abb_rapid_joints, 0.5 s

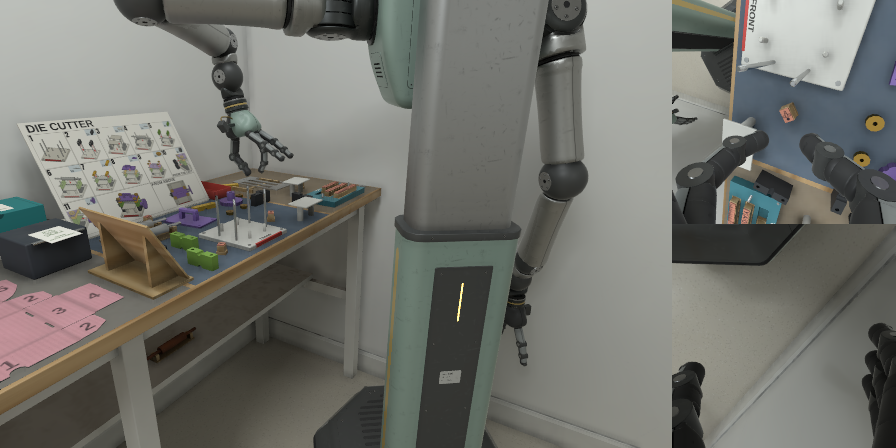R joints -17 10 -2 46 -6 -28 2, 150 -333 434, 1 -5 -100, 99 11 0, 126, tips 0 -75 145, 23 74 147, 0 74 147, -23 74 147. L joints 83 104 -97 131 -79 8 -3, 237 417 970, -14 -24 -96, 46 84 -28, 24, tips 0 22 145, 23 -103 129, 0 -20 147, -23 -102 129. Torso joints 815. Base. Camera -861 334 1207, 93 -12 -34, -12 -99 2
T_ROB_R: MoveAbsJ [-16.7,9.8,-2.2,45.8,-6.5,-28.3,2.0], vmax, fine, tool0;
T_ROB_R: g_MoveTo 126.1;
T_ROB_R: Set_thumb [0.0,-75.4,145.1];
T_ROB_R: Set_index [23.0,73.7,146.7];
T_ROB_R: Set_middle [0.0,73.7,146.7];
T_ROB_R: Set_ring [-23.0,73.7,146.7];
T_ROB_L: MoveAbsJ [83.1,103.6,-97.2,130.7,-79.4,8.3,-2.7], vmax, fine, tool0;
T_ROB_L: g_MoveTo 24.4;
T_ROB_L: Set_thumb [0.0,22.0,145.2];
T_ROB_L: Set_index [23.0,-102.7,129.0];
T_ROB_L: Set_middle [0.0,-20.1,147.1];
T_ROB_L: Set_ring [-23.0,-102.1,129.2];
Set_torso [815.4];
Set_base [0.0,0.0,0.0];

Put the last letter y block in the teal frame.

T_ROB_R: MoveAbsJ [-16.8,9.8,-2.3,46.0,-6.5,-28.3,2.0], vmax, fine, tool0;
T_ROB_R: Set_thumb [0.0,-75.3,145.1];
T_ROB_R: Set_index [23.0,73.6,146.8];
T_ROB_R: Set_middle [0.0,73.6,146.8];
T_ROB_R: Set_ring [-23.0,73.6,146.8];
T_ROB_L: MoveAbsJ [60.9,122.0,-86.5,130.5,-68.7,14.0,-14.5], vmax, fine, tool0;
T_ROB_L: g_MoveTo 24.5;
T_ROB_L: Set_thumb [0.0,22.2,145.1];
T_ROB_L: Set_index [23.0,-102.8,128.9];
T_ROB_L: Set_middle [0.0,-20.2,147.0];
T_ROB_L: Set_ring [-23.0,-101.3,129.9];
Set_base [0.1,0.1,0.0];
